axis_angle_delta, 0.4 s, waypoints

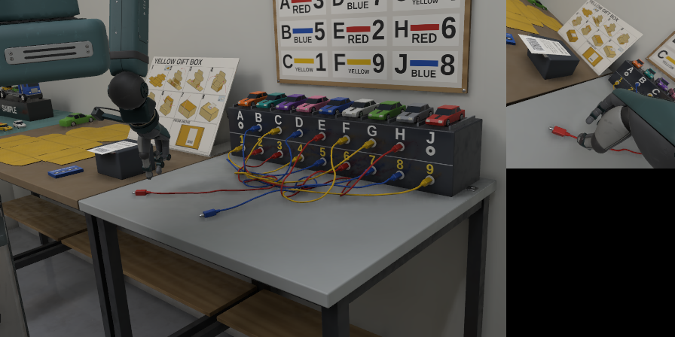R 284 294 58, -9 9 -99, 77 63 -1, 11, tips 15 28 124, 15 66 126, 6 44 74. Base. Camera -28 -909 407, 41 87 -28, 89 -44 -7

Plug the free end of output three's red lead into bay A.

position: -2.5 1.7 -2.8; rotation: -0.09 -0.16 0.98 7.3; thumb: 0.0 0.1 0.0; index: 0.0 0.0 0.0; middle: 0.0 -0.1 0.0
base: 0.0 0.0 0.0
